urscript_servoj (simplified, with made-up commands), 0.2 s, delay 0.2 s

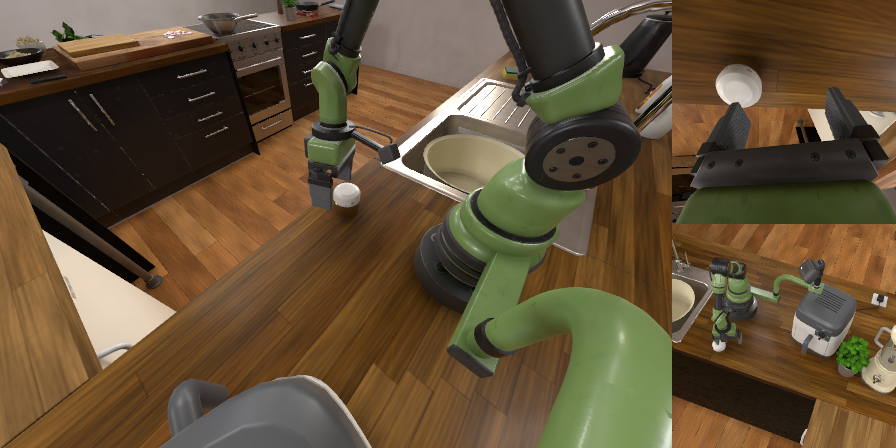R joints -10 39 116 6 33 -31, 271 70 112, -7 11 -99, -32 94 13, 94. Camera 50 322 402, 41 -49 -77, -76 -65 0
servoj([-0.1755, 0.6792, 2.0293, 0.1079, 0.5768, -0.5327])
rq_move(0)

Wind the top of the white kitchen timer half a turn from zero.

servoj([-0.0430, 0.6865, 2.0955, -0.0875, 0.4182, -0.6306])
